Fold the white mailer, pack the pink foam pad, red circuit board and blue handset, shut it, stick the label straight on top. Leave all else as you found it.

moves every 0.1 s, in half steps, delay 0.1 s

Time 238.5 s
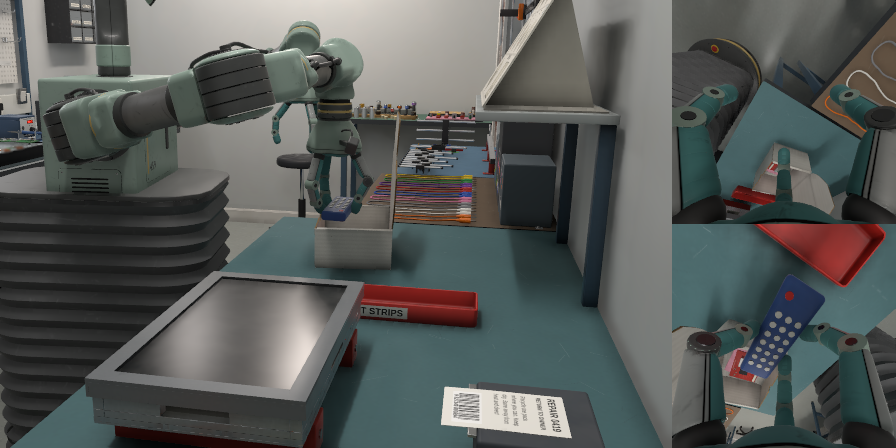C514 R501564554500600500402500518046t500462647i524514645m477514645e466510490 L481551684500600500562500579112t500564647i555468646m445469647e438517733

R527496634501488498500
R526494636502488499500
R528490645502486499500
R527502634502488499500
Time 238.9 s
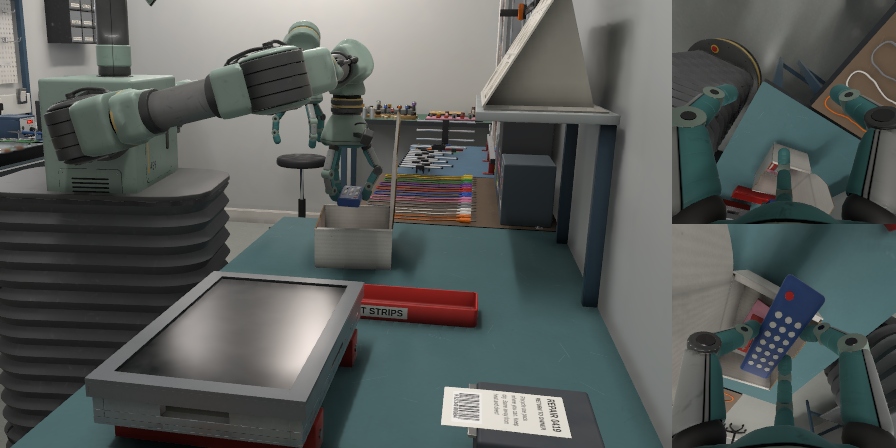C514 R506564577500600499401500511046t500462647i524514645m477514645e478508513 L481551684500600500562500579112t500564647i555468646m445469647e438517733

R516546583501492498500
R505590526
R498610493
R497600487
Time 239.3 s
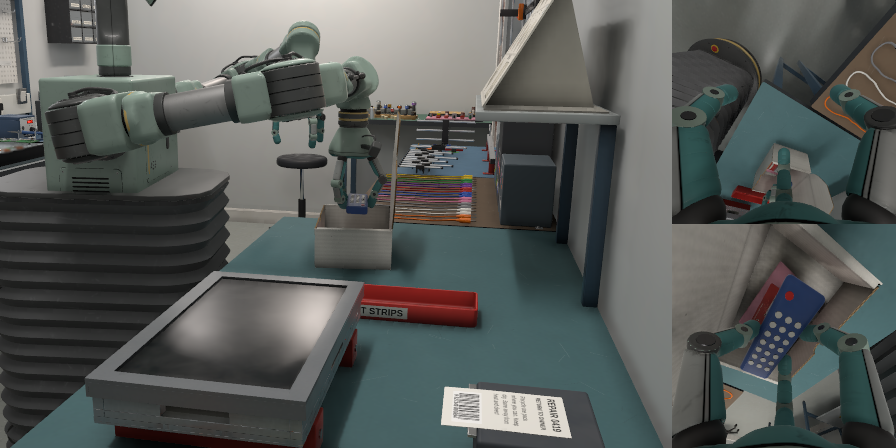C514 R510574596500600499400500505046t500462647i524514645m477514645e483513530 L481551684500600500562500579112t500564647i555468646m445469647e438517733

R496572493
R497544497
hold
R498504499
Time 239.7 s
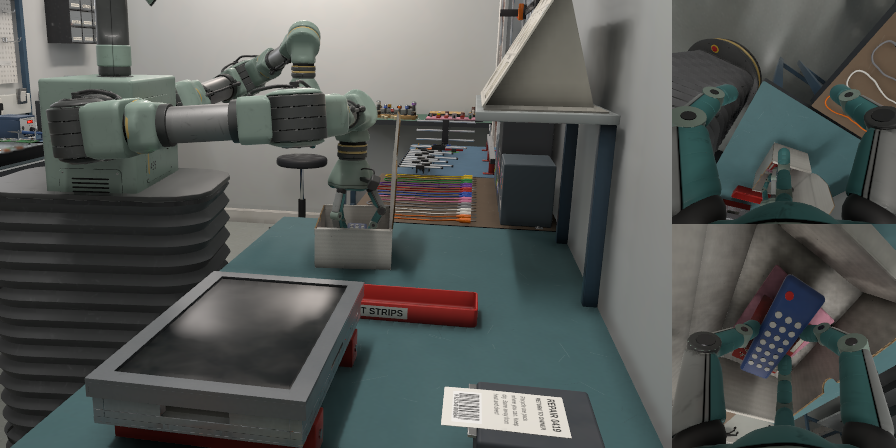C514 R510587595500600500400500505046t500462647i524514645m477514645e484523529 L481551684500600500562500579112t500564647i555468646m445469647e438517733

hold
hold
hold
hold
R497496497
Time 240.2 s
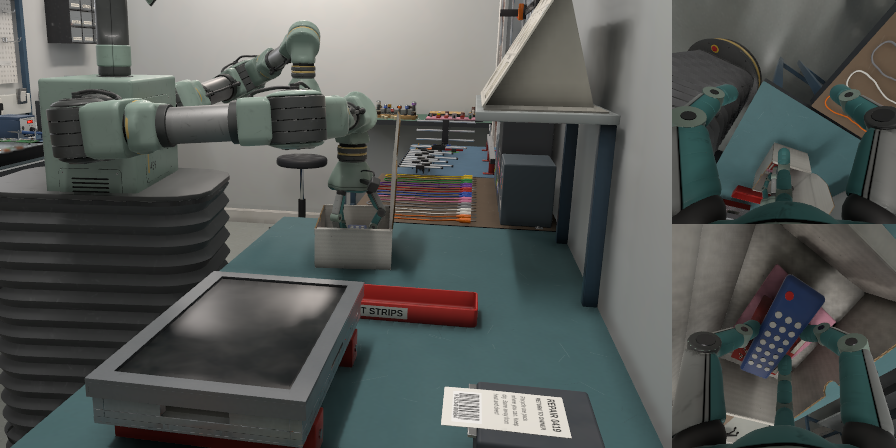C514 R510588595500600500400500505046t500462647i524514645m477514645e484524529 L481551684500600500562500579112t500564647i555468646m445469647e438517733

R497496495
R498496493
hold
hold
hold
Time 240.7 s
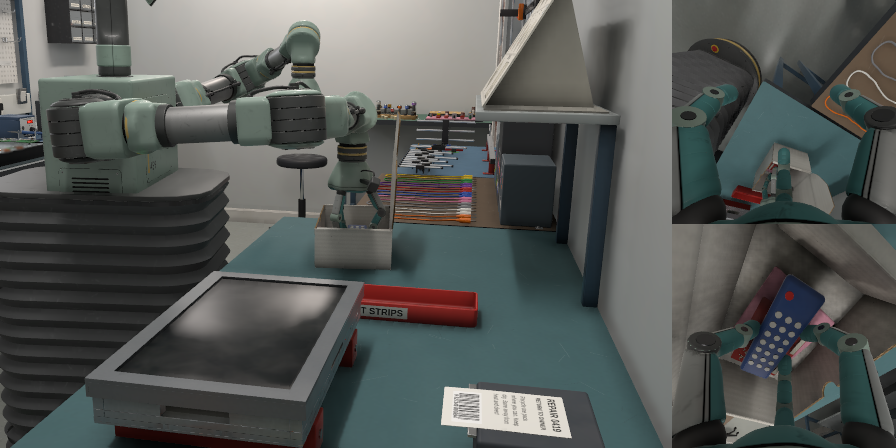C514 R510588594500600500400500505046t500462647i524514645m477514645e484524528 L481551684500600500562500579112t500564647i555468646m445469647e438517733

Rt500512497i499495499m503495499
Rt500503500i500498500m500498500
Rt500499500i501500500m499500500
Rt500498500i502501500m497500500
Rt500497500i504501500m496501500
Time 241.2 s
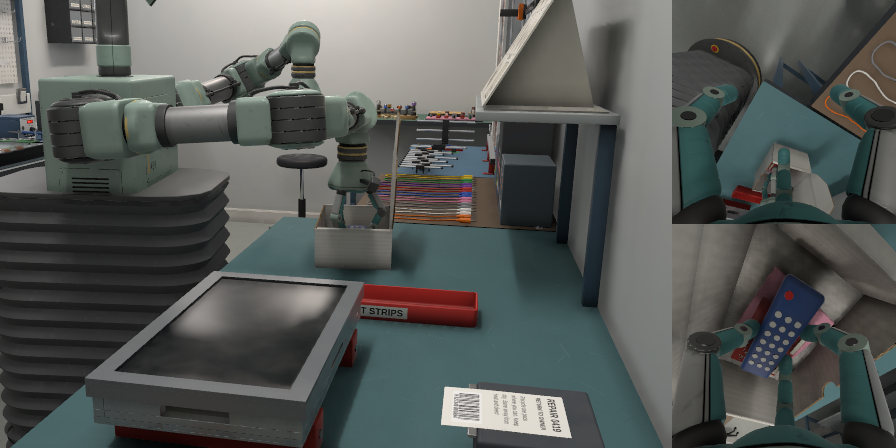C514 R510588594500600500400500505047t500460647i524515645m477516645e484524528 L481551684500600500562500579112t500564647i555468646m445469647e438517733

Rt500496499i507503500m493503500
Rt500491499i512506501m487507501
Rt500495499i511506501m488506501
Rt500499500m491504501
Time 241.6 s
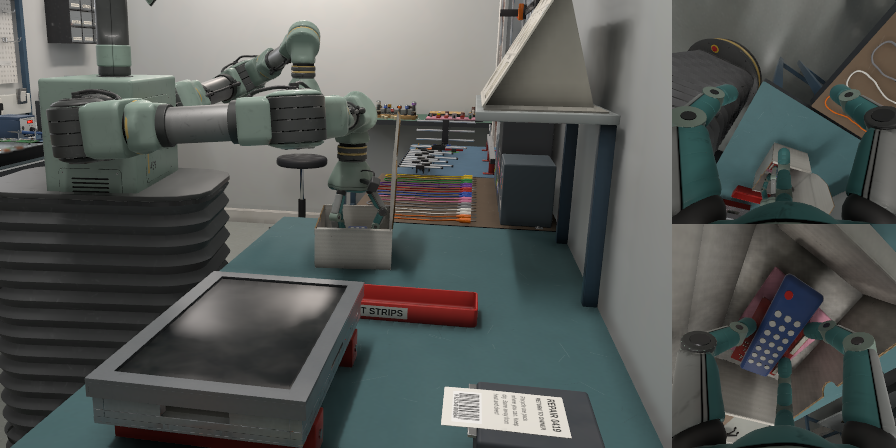C514 R510588594500600500400500505062t500455647i531518646m470519646e484524528 L481551684500600500562500579112t500564647i555468646m445469647e438517733

Rt500502500
Rt500502500
Ri501501500
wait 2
R498464499t500495500i506503500m494503500 L511510447500514500500i499501500m501500500
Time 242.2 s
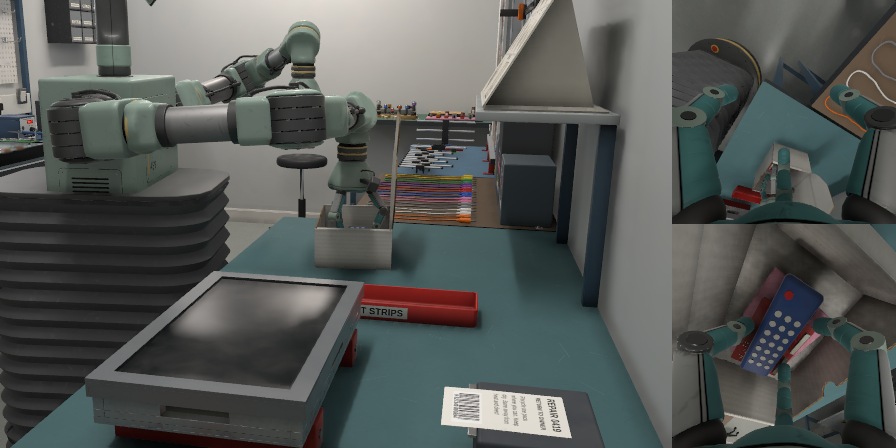C514 R510588594500600500400500505074t500454646i539523646m461523647e484524528 L481551684500600500562500579112t500564647i555468646m445469647e438517733

R498428501500502500500t500486500i513507500m487507500 L523522396500526500500t500496501i494504501m506503501
R498384506498502499500t500485500i513507500m487508500 L530530361500536500500t500497500i498501500m501501500
R499368496500500500500t500490500i509505500 L531530357500536500500t500497500i496502500m503502500
R496396449519490497500 L528530361500536500500t500500499i501499500m498499500
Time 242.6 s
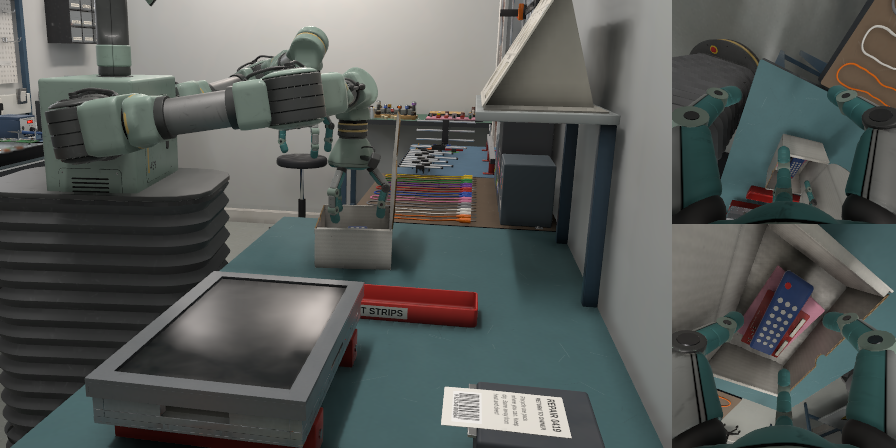C514 R510576595500600499400500506097t500442647i549528647m451528647e483516529 L485555668500600500572500569105t500562647i552470647m448470647e451517726

R491446392541480495500m498501500 L528530361498536499500m499499500
R491490352552474492500e440574292 L530530357498536499500t500501500
R490502348554472492500e419590305 L531528353501538498500
R490506358552472492500 L530528355501540498500
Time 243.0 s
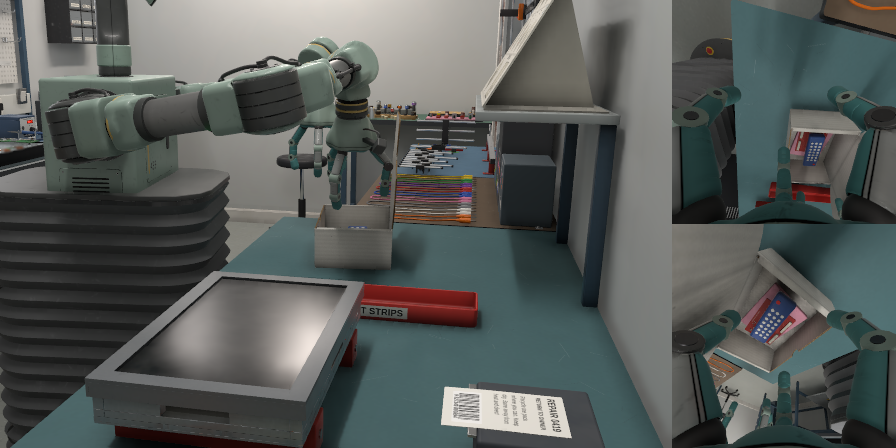C514 R509563576502597524400504494106t500439647i553530647m447531647e476515505 L493562638499600500588500547106t500562646i553469647m447469647e472518707

R489502362552472492500 L529532365498538499500
R487500353555470490500 L518552414498524499500
R494500351557472491500 L505572468498508499500
R536498406541484503500 L496566505
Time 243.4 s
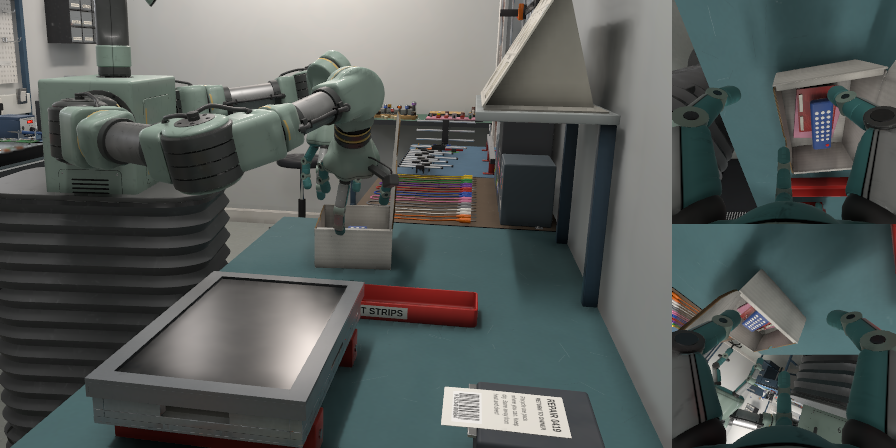C514 R508564549499582557403514478106t500439647i553530647m447531647e457530476 L498571616499600501596500528107t500562647i553469647m447469647e485520685

R584492480522496517500 L498544514
R585490559507502521500 L501522513
R549494599500504515500 L501518513499498502500
R489500578495500496500 Lm500501500
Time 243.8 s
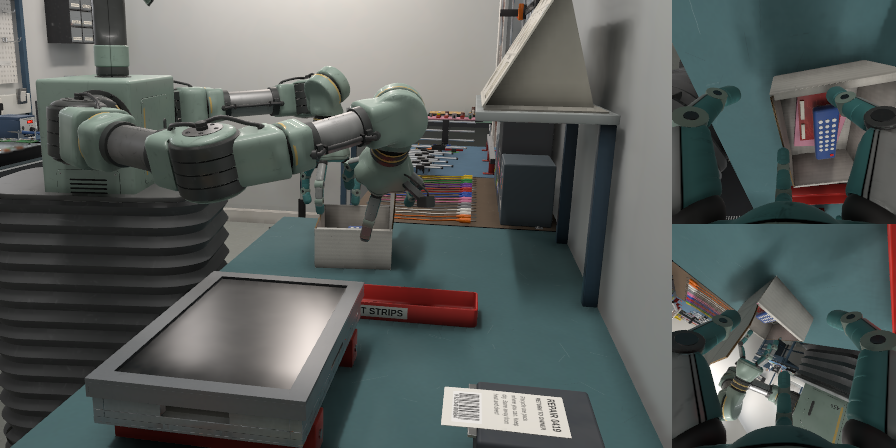C514 R520563546491572569403510477106t500439647i553530647m447531647e459533478 L498576617502600499596498528106t500560646i553469647m447468647e485526686

R442506528491496479500 L498516508m500502500
R419508500488494468500 Lt500503501m501503500
R420508513489492466500 Lm501504500
R436508542489490466500t500501500 Lt500503501
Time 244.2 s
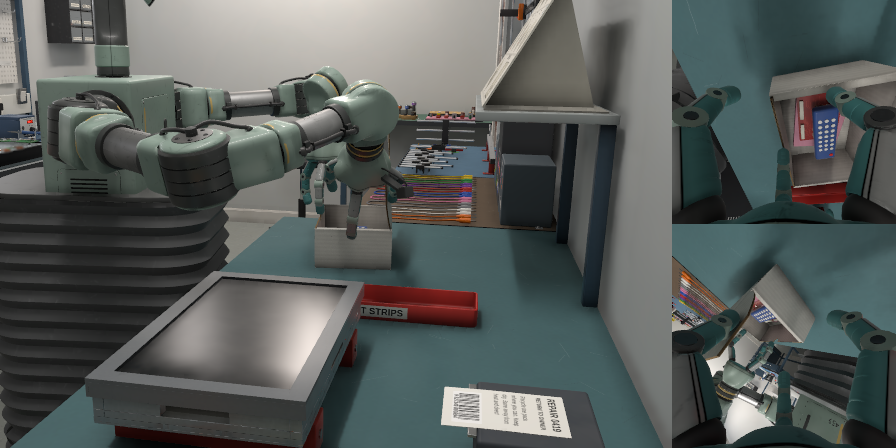C514 R510564552499576565406521474107t500437647i553530647m447531647e456535475 L498576617503600499596497528107t500560646i553469647m446468646e485526686

R454508562486490467500t500502500 Lm501503501
R475510576484490467500
R494510579484490467500t500502500
R518510578484490469500 Lt500503501
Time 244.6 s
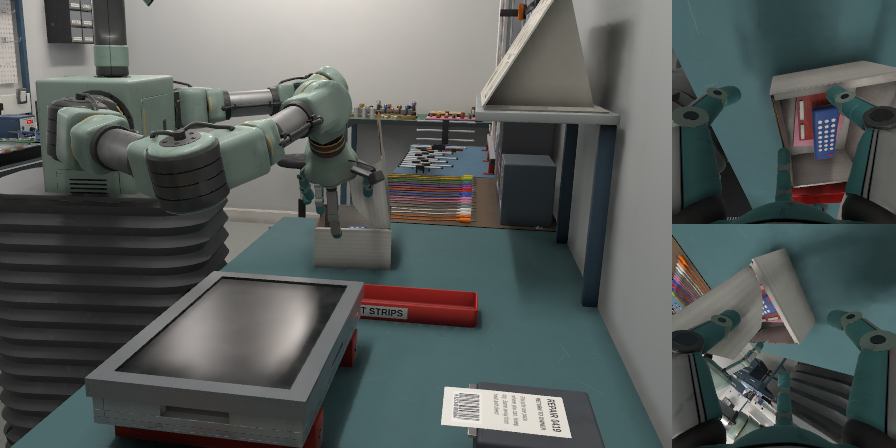C514 R503566562514580558414539467106t500438646i553530647m447531647e454536473 L498576617503600499596497528107t500561647i553469647m446469646e485526686

R535510568484490469500
R550510553483492470500
R558508539483492472500 Lt500503500
R560506523484494475500t500498501
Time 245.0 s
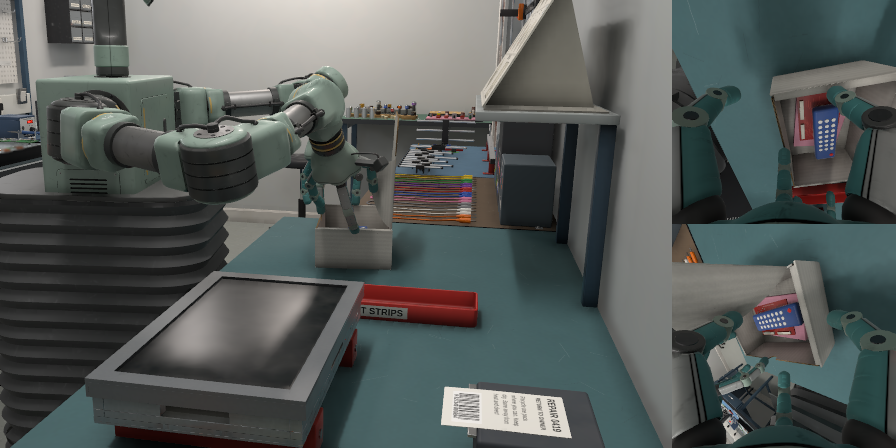C514 R509569574527581551425551458104t500441646i553530647m447531647e462535481 L498576617504600499596497528107t500561647i553469647m446469646e485526686

R554506513487494478500t500497501 Lm502503501
R536502506492498485500t500496500 Lt500503500
R516500502497500495500 Lm503502501
R502498501t500496499
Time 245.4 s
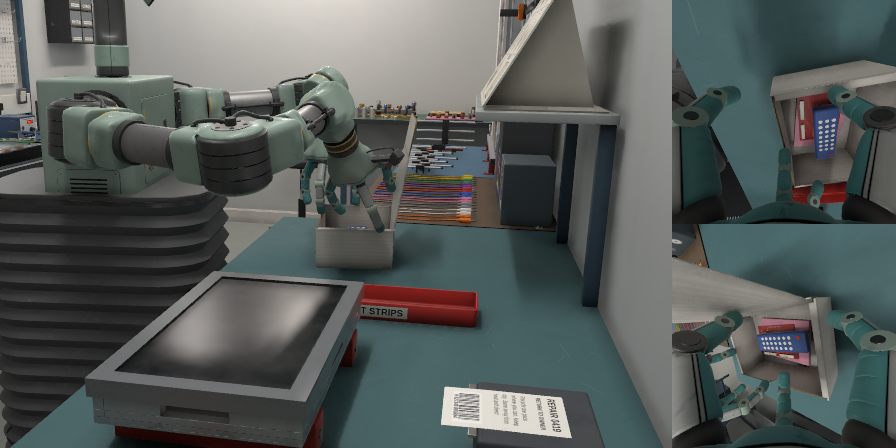C514 R518570576536581546434557451105t500441647i553530647m447531647e467533486 L498576617503600499596497528108t500562647i553469647m445470646e485526686

Lm504502501
Rt500496500
hold
Rt500497500 Lm504502501
R501498502 Lt500502500m505502501
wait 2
R471494500507502512500
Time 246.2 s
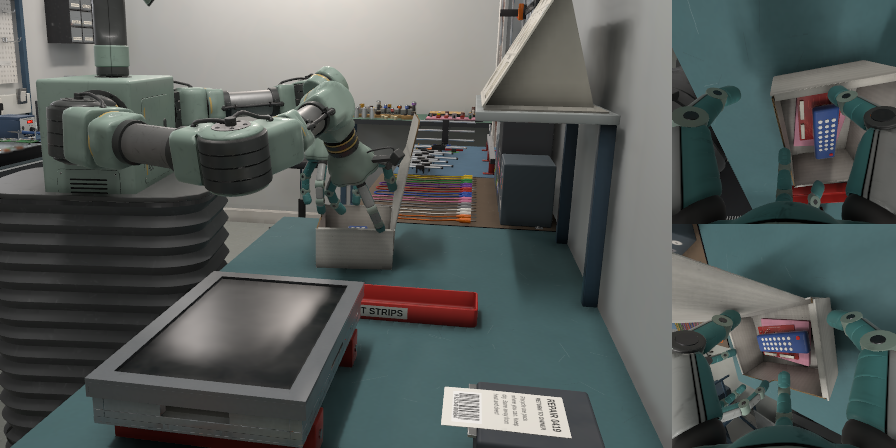C514 R518570575535581547433557452106t500439647i553530647m447531647e467533486 L498576617503600499596497529108t500562646i553469647m446470646e485527686

R441490496514504523500t500497499 L498512506t500501501m506502501
R416490489519506530500 L496490501506496508500m506502501
R407490482518506532500 L494468498
R404478471514508531500 L504448514495506503500
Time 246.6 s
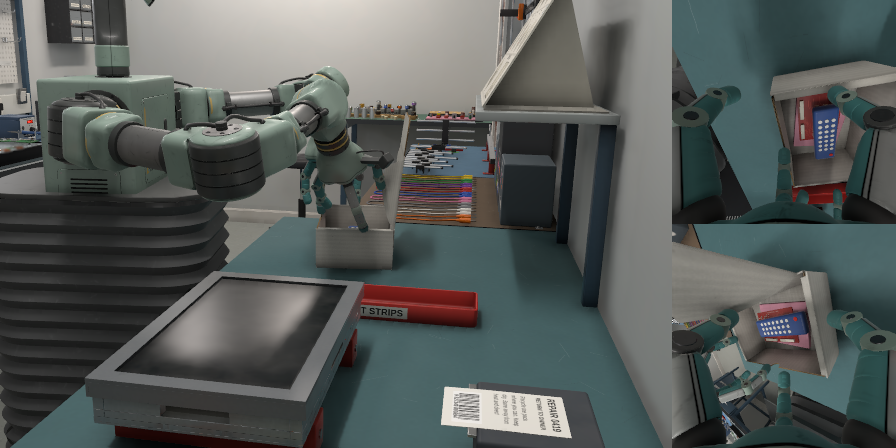C514 R509568575527581552426552458108t500436646i553530647m447531647e463535482 L498576617502600500596498529107t500562647i553469647m447470647e485526686

R410464465508514531500t500501500 L516442540480520498500t500499500m498499500
R437468480493534531500t500502501 L530460573458540493500m496498499
R469484506476552533500 L540480596444554491500
R495498524464564533500t500502500 L547492607439560487500
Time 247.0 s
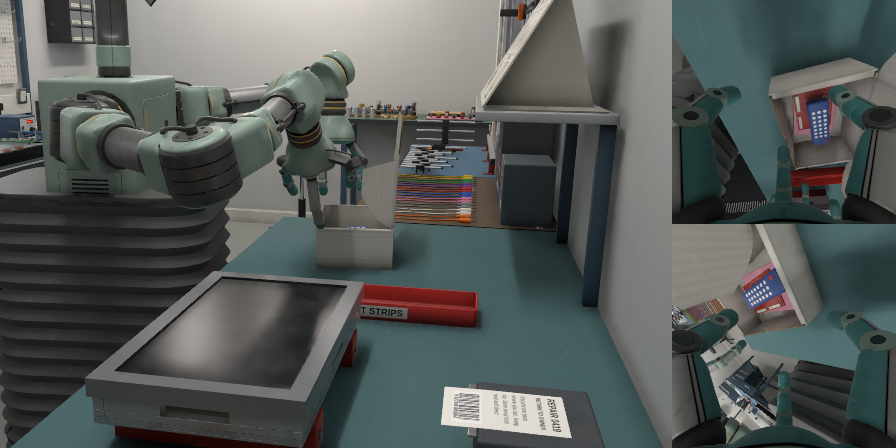C514 R494564568517583554412538470107t500437646i553530647m447531647e457533475 L501567622502599488598500518106t500562647i553469647m449470647e480524696

R508504529462564533500t500501500 L547490607439560487500
R510508524465560530500 L544488597442558486500
R507508519468554526500 L539486592446554487500
R506510516470552525500 L547486571453544491500
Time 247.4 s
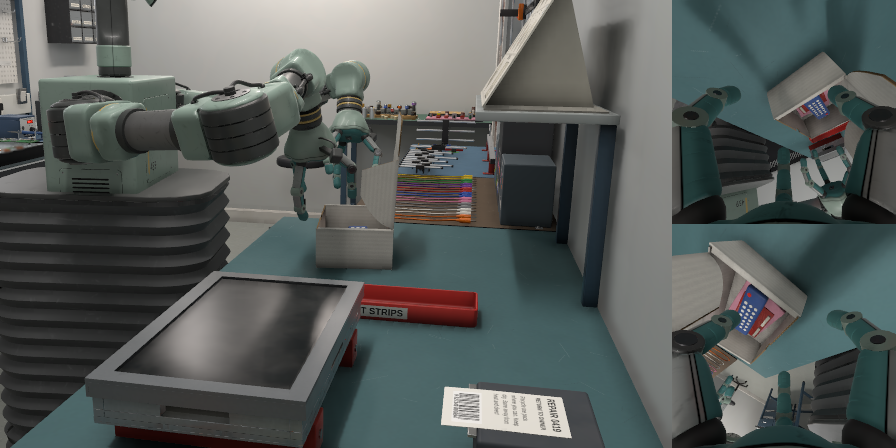C514 R494565573514596526401514503106t500438647i553530647m447531647e469522490 L509566641497587450598492480107t500562647i553469647m447469647e463534718

R507516519470554525500 L574486527470524504500
R510526517470554525500 L591490478485506517500
R506542510481534517500 L568492428497496520500
R500554500492512506500 L521494402
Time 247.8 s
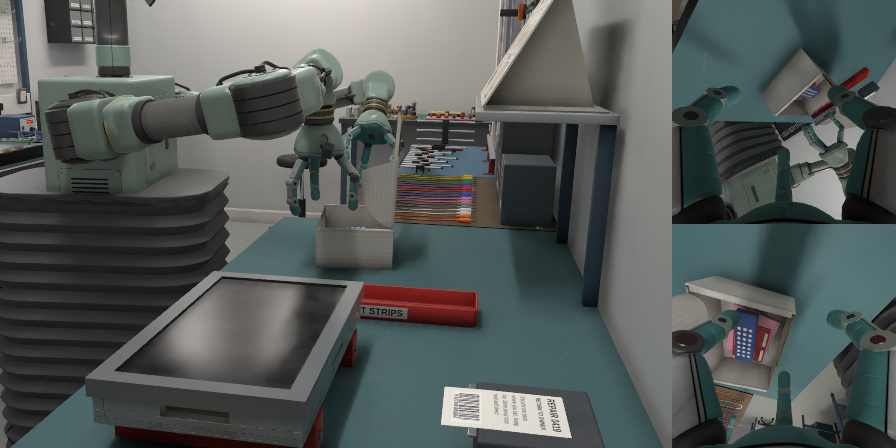C514 R495568576502600503407501536106t500438647i553530647m447531647e477516506 L522563649485573433593487465107t500562647i553469647m447469646e467536714

R494550492 L464498436507500491500
R492534492 L427502488508506473500
R495516496502498499500 L414506511506506464500
L421510494506508464500t500499499
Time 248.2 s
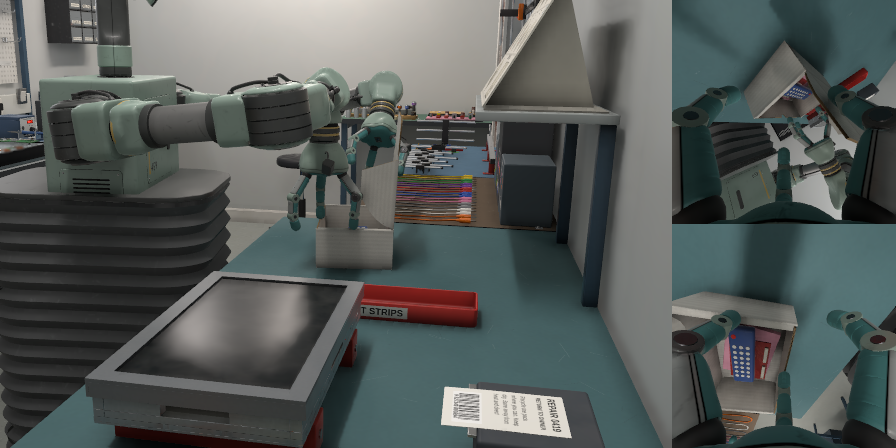C514 R496576575501600500409501541107t500439646i553530647m446531646e478520508 L520563637487575435592486465107t500562647i553469647m447469646e469537711

L435512465508508465500
L450510442510510465500t500497500
Rt500502500 L466510428510510465500t500497500
L487508422510512465500
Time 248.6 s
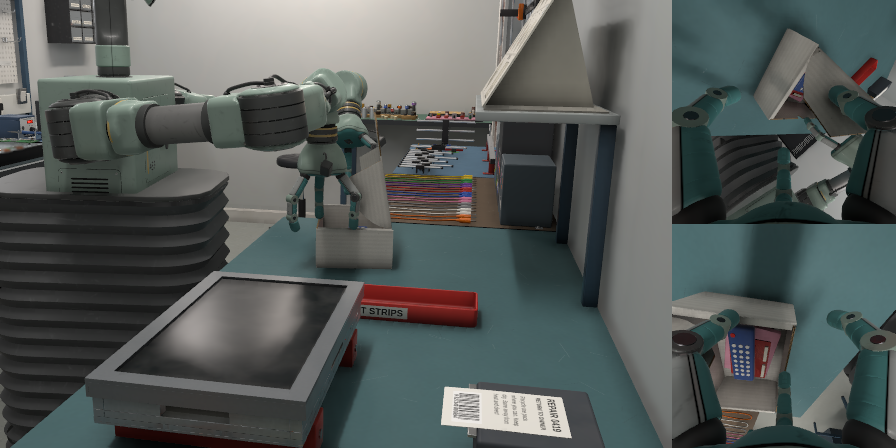C514 R496577576502600501409501540107t500437646i553530647m447531646e478521507 L508566634502579439585466460107t500562646i553469647m447469646e461539719

Rt500502501 L509508422511512468500
Rm499499501 L528508429511510468500
Rt500502501m499498501 L545508444513508468500t500501501
Rt500502501 L553508459512506470500
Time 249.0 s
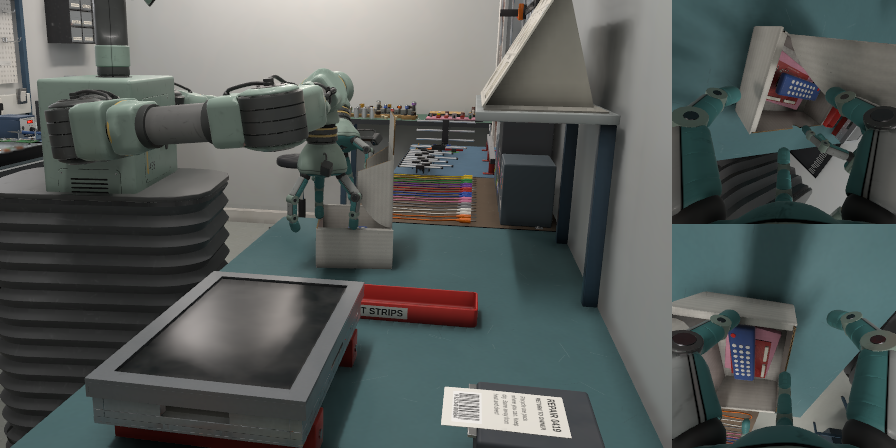C514 R496577575502600501408502540107t500438646i553530647m447532646e478521507 L509568620516581444573452452105t500559646i553469647m447469646e468540712

L555506474512506472500t500503500
L548506484508506477500t500503500
Rt500502501 L529502492t500504500
Rm499497501 L511500497501500496500
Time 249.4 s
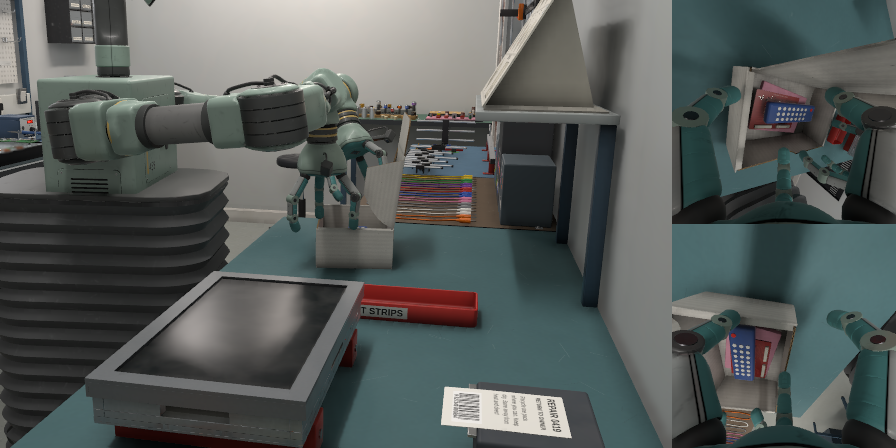C514 R496577575502600501408502540107t500438647i553530647m447532647e478521507 L518569615527581449563445445105t500559647i553469647m447469646e473539706

Lt500504500
Rt500503500 Lt500504499
Rm500497500 Lt500505499
Rt500503500
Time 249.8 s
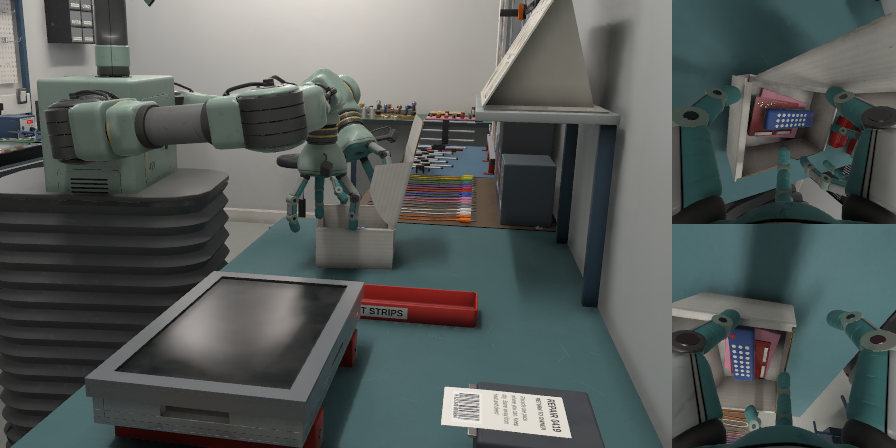C514 R496577575501600502408501540107t500438647i553530647m446531647e478522506 L521570614530581449560443444106t500560647i553469647m447469646e473539706

Rm501497501
hold
Lt500504500
L483496501498498508500t500493500i494504499m507505500
Rm502497501 L456492509492496521500t500488500i491506500m511506500
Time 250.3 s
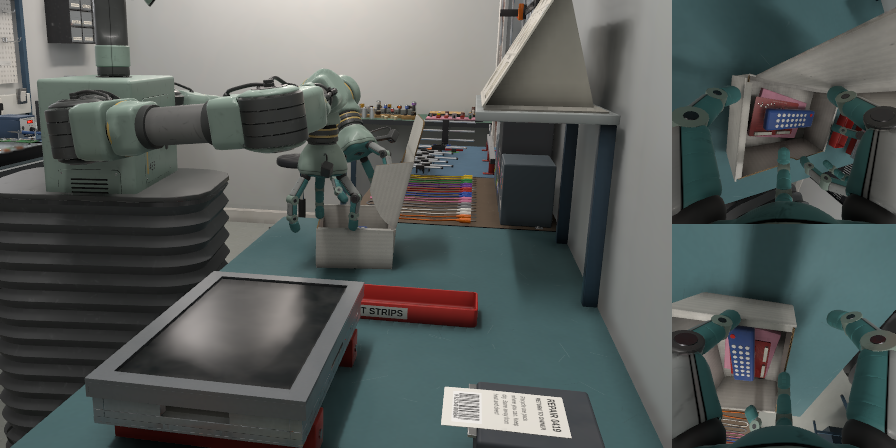C514 R496577575501600502409500540107t500438647i553530647m446531646e478522506 L520570614530581449560443444107t500561647i553469647m447469646e473539706

Rm502496501 L424492518488494530500i490506500m511506500
L405494529486492536500t500493500i490505500m509505500
L399480542488492536500t500497500i496502500m504503500
L402452562488492534500t500497500i496502500m503502500
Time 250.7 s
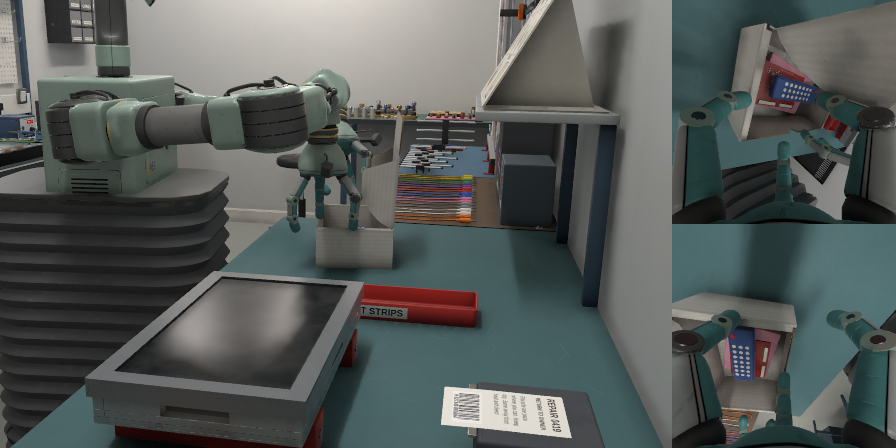C514 R496577575501600502408500540107t500438647i553530647m446531646e478522506 L506569618517581444573451451080t500549646i541476647m459476647e469540711

L440418560499486525500t500500501i500501500m500501500
Rm502496501 L502388538513474512500t500497500i494503500m505503500
L550370516526466505500i499501500m501501500
L563364511529464502500t500496499i496502499m504502499
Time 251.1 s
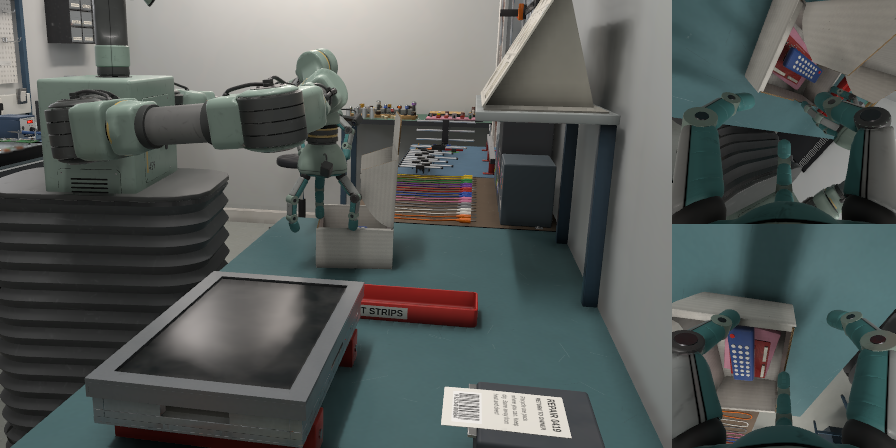C514 R495577575501600502409500541107t500438647i553530647m446531646e478522506 L499553628513584447584462461073t500546647i538478647m462478647e462533718

Rt500504500m502496502 L562366507529464502500t500499500i501499500m499499500
Rm503496502 L563372497529462500500i501499500
L570394464528460497500
L578428422525460492500
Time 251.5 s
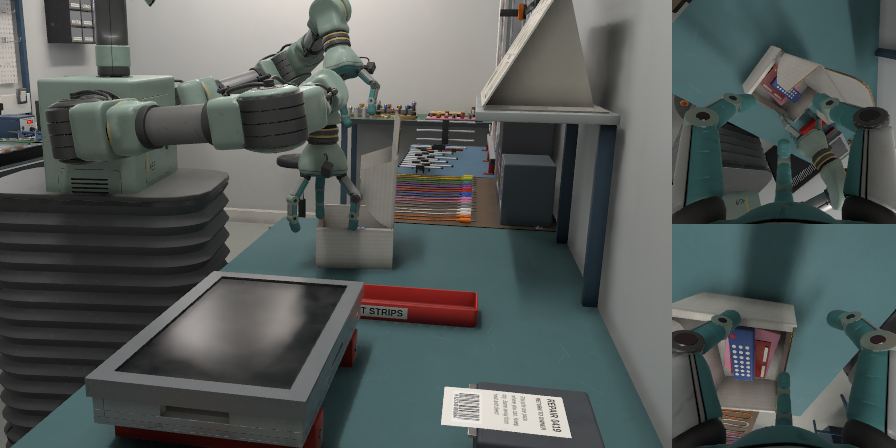C514 R496577575501600502409500540107t500439646i553530647m446531647e478522506 L511529629522592468592470476072t500545647i538478647m462478646e470510706

L581456394522462489500
Rm503496501 L582468384522462489500
L581468388520464489500
L578468391520464489500
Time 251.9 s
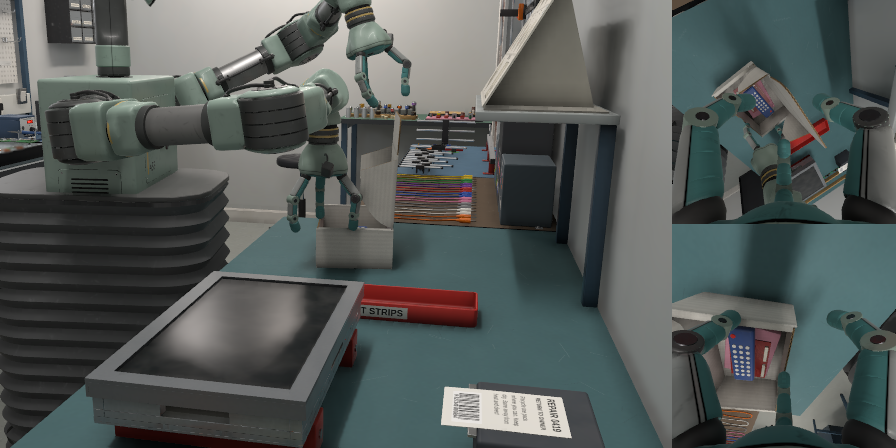C514 R496577575501600502409500540107t500439646i553530647m446531647e478522506 L528519611532594489595468496073t500545647i538478647m462478647e478493680

L564474412517470490500
L535484449
Rm504495501
Rt500502501m505495501 L501500502
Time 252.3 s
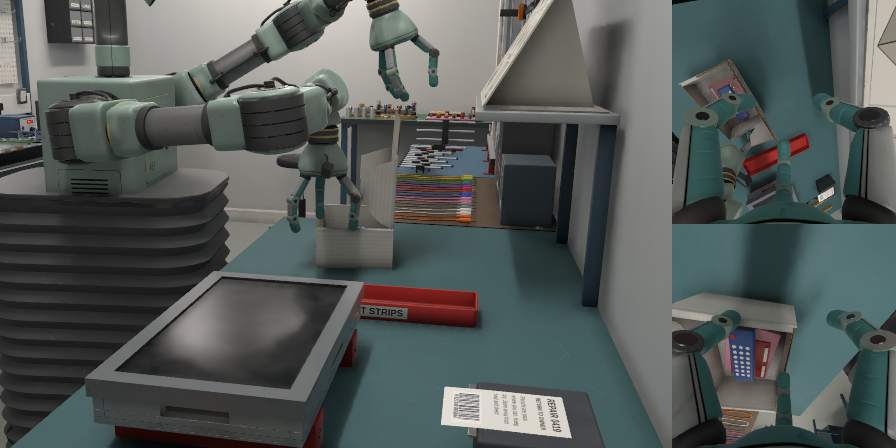C514 R496577575501600502408500540107t500439646i553530647m445531647e478522506 L538515597536593504593463508073t500545647i538478647m462478647e479484651

L501502504499500498500
Rm505495501
hold
hold
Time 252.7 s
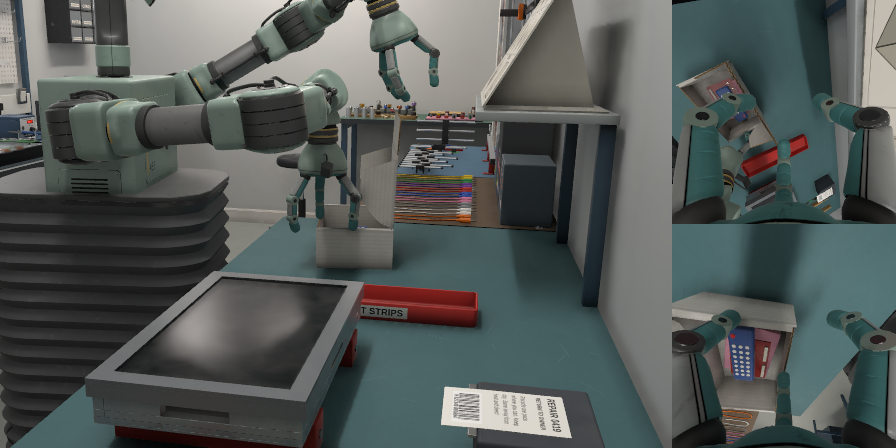C514 R496577575501600502408500540107t500438647i553530647m446531647e478522506 L538515598537593503592462508073t500545647i538478647m462478647e479485651

hold
Rm506495501
L499500502
hold
hold
L499498502
hold
Rt500503500
Rm507496501
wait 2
R497512503495496503500m507495501 L491522510500496500500
